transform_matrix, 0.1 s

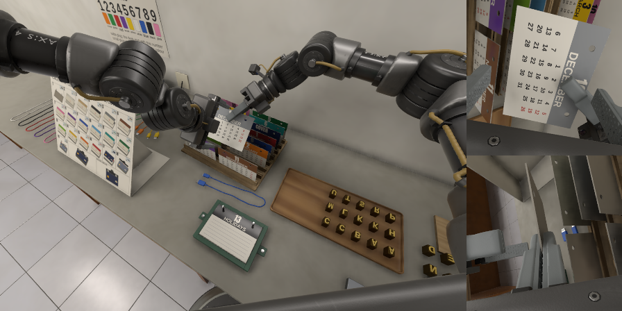R 595 -53 212, -8 79 -61, 59 -46 -67, 1. L 554 -9 216, 56 -43 -71, 56 -43 71, 110. Base. Head -6 50. Camera 127 -8 585, 64 -7 -76, -11 -99 0
right matrix: 0.805 0.587 -0.083 0.595 0.413 -0.456 0.788 -0.053 0.425 -0.669 -0.610 0.212; gripper: 0.001
left matrix: 0.612 0.560 0.559 0.554 0.791 -0.433 -0.433 -0.009 0.000 0.707 -0.707 0.216; gripper: 0.110
base: 0.000 0.000 0.000
head: -0.110 0.866

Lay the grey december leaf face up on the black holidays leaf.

right matrix: 0.815 0.571 -0.097 0.588 0.405 -0.442 0.801 -0.055 0.414 -0.692 -0.591 0.210; gripper: 0.000
left matrix: 0.612 0.551 0.568 0.564 0.791 -0.427 -0.438 -0.015 0.001 0.717 -0.697 0.209
head: -0.111 0.866
